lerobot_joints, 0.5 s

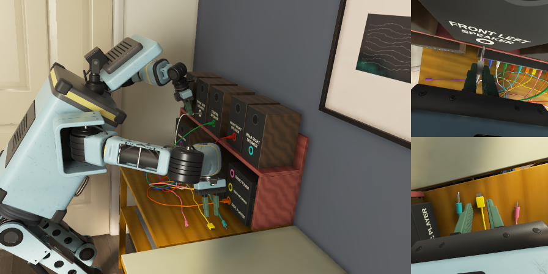R joints 123 48 -108 105 -104 93 -31, 501 -322 820, 0 -37 -93, -100 0 0, 28. L joints 137 40 -88 95 86 -89 54, 601 208 1048, 37 0 -93, -1 -100 0, 11. Torso joints 362. Base. Camera -69 -1401 1537, 41 85 -33, 91 -40 9
{"right_j1.pos": 123.4, "right_j2.pos": 47.8, "right_j3.pos": -107.8, "right_j4.pos": 105.4, "right_j5.pos": -103.5, "right_j6.pos": 92.7, "right_j7.pos": -31.1, "right_grip.pos": 26, "left_j1.pos": 137.0, "left_j2.pos": 39.9, "left_j3.pos": -87.9, "left_j4.pos": 94.7, "left_j5.pos": 86.2, "left_j6.pos": -89.1, "left_j7.pos": 54.4, "left_grip.pos": 10, "t1.pos": 361.8, "forward.pos": 0.0, "left.pos": 0.0, "turn_left.pos": 0.0}

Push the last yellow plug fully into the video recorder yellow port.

{"right_j1.pos": 121.5, "right_j2.pos": 46.7, "right_j3.pos": -108.3, "right_j4.pos": 103.8, "right_j5.pos": -104.8, "right_j6.pos": 91.8, "right_j7.pos": -29.9, "right_grip.pos": 26, "left_j1.pos": 137.0, "left_j2.pos": 39.6, "left_j3.pos": -87.7, "left_j4.pos": 93.7, "left_j5.pos": 86.2, "left_j6.pos": -89.2, "left_j7.pos": 53.7, "left_grip.pos": 0, "t1.pos": 361.8, "forward.pos": 0.2, "left.pos": 0.0, "turn_left.pos": 0.0}
